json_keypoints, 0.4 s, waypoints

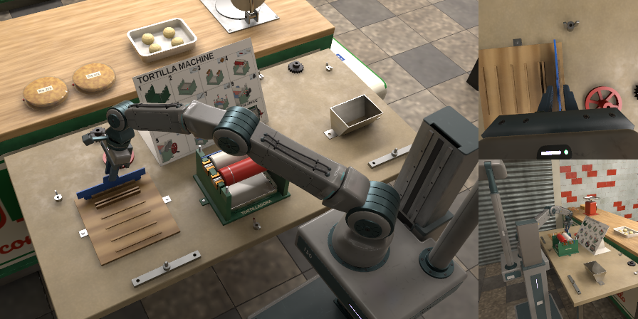R 520 -584 902, 31 -2 -95, -6 -100 0, 20. Base. Camera 746 395 2103, -37 -53 -76, -84 54 4
{"arm": {"points": [483.1, -581.9, 1015.8, 521.6, -563.9, 901.9, 519.3, -603.6, 901.8]}, "base": [0.0, 0.0, 0.000]}

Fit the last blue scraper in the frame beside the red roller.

{"arm": {"points": [483.2, -581.0, 1015.0, 521.5, -573.9, 901.1, 520.4, -593.8, 901.2]}}
